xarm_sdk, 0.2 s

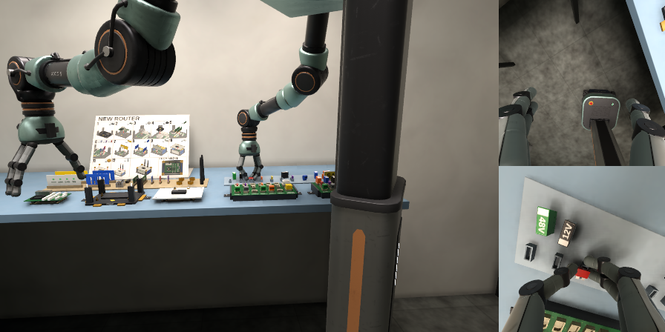R 401 -444 25, -4 5 -100, -55 -84 -2, 10, tips 0 -14 145, 12 11 145, -12 16 147. L 545 237 155, 0 0 -100, 0 -100 0, 126, tips 0 75 145, 12 -74 147, -12 -74 147. Base. Camera -186 606 334, 48 -85 -21, -87 -49 -1
right.set_servo_cartesian([401.4, -444.1, 25.1, -178.7, 3.3, -33.1])
right.set_gripper_position(71)
right.move_thumb(0.0, -14.2, 144.8)
right.move_index(11.5, 11.0, 145.1)
right.move_middle(-11.5, 15.7, 146.8)
left.set_servo_cartesian([545.0, 237.4, 155.3, -179.9, 0.1, 0.0])
left.set_gripper_position(850)
left.move_thumb(0.0, 75.1, 145.4)
left.move_index(11.5, -74.1, 146.5)
left.move_middle(-11.5, -74.1, 146.5)
base.move(0.0, 0.0, 0.0)

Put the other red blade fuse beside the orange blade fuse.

right.set_servo_cartesian([401.6, -444.3, 25.9, -178.6, 3.3, -33.1])
right.set_gripper_position(0)
right.move_thumb(0.0, -9.3, 142.9)
right.move_index(11.5, 11.4, 145.1)
right.move_middle(-11.5, 8.9, 144.7)
left.set_servo_cartesian([545.0, 237.3, 155.3, -179.9, 0.2, 0.0])
base.move(0.0, 0.1, 0.0)
